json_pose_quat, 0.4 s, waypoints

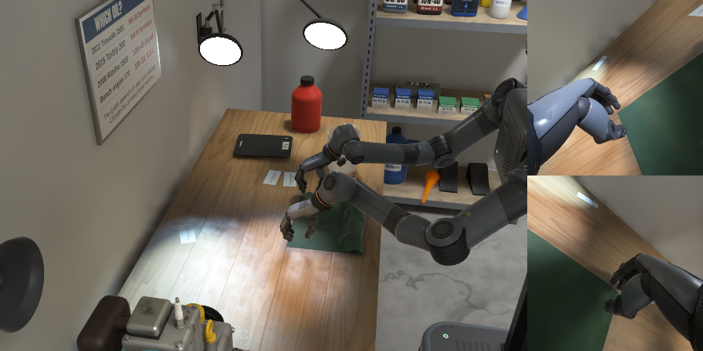R 676 -133 48, -1 1 -100, 100 -4 -1, 31, tips 17 23 123, 26 71 124, 6 71 124, -15 72 121. L 685 118 49, 1 1 -100, -100 3 -1, 32, tips 17 -22 123, 26 -71 124, 6 -71 125, -15 -72 121. Base. Camera 544 1505 1126, 15 -83 -53, -98 -17 -1
{"right": {"position": [0.676, -0.133, 0.048], "rotation": [0.008, -0.720, -0.694, -0.001], "gripper": 0.031, "thumb": [0.017, 0.023, 0.123], "index": [0.026, 0.071, 0.124], "middle": [0.006, 0.071, 0.124], "ring": [-0.015, 0.072, 0.121]}, "left": {"position": [0.685, 0.118, 0.049], "rotation": [0.005, -0.698, 0.716, 0.001], "gripper": 0.032, "thumb": [0.017, -0.022, 0.123], "index": [0.026, -0.071, 0.124], "middle": [0.006, -0.071, 0.125], "ring": [-0.015, -0.072, 0.121]}, "base": [0.000, 0.000, 0.000]}

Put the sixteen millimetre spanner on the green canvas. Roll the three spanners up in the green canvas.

{"right": {"position": [0.684, -0.142, 0.027], "rotation": [0.008, -0.716, -0.698, -0.001], "thumb": [0.017, 0.023, 0.124]}, "left": {"position": [0.691, 0.116, 0.027], "rotation": [0.002, -0.695, 0.719, -0.003], "middle": [0.006, -0.071, 0.124]}}
